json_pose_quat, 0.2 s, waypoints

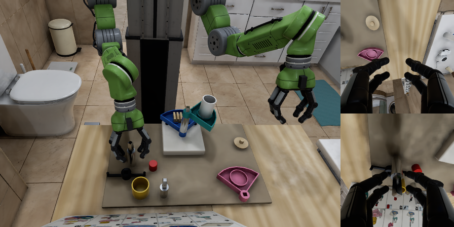R 547 -75 910, 36 10 -93, -25 97 0, 39, tips 18 -28 146, 18 27 146, -18 28 147, -18 -28 147. L 521 392 1049, 31 13 -94, 8 98 17, 35, tips 18 26 147, 18 -25 147, -18 -25 146, -18 25 146. Base. Camera 985 -21 1497, -72 9 -68, 6 100 7
{"right": {"position": [0.547, -0.075, 0.910], "rotation": [0.188, -0.125, 0.974, 0.025], "gripper": 0.039, "thumb": [0.018, -0.028, 0.146], "index": [0.018, 0.027, 0.146], "middle": [-0.018, 0.028, 0.147], "ring": [-0.018, -0.028, 0.147]}, "left": {"position": [0.521, 0.392, 1.049], "rotation": [0.156, 0.052, 0.983, 0.076], "gripper": 0.035, "thumb": [0.018, 0.026, 0.147], "index": [0.018, -0.025, 0.147], "middle": [-0.018, -0.025, 0.146], "ring": [-0.018, 0.025, 0.146]}, "base": [0.000, 0.000, 0.000]}

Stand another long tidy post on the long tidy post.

{"right": {"position": [0.546, -0.075, 0.905], "rotation": [0.189, -0.126, 0.974, 0.024], "index": [0.018, 0.028, 0.146], "middle": [-0.018, 0.028, 0.146], "ring": [-0.018, -0.028, 0.146]}, "left": {"thumb": [0.018, 0.026, 0.146], "index": [0.018, -0.026, 0.146]}}
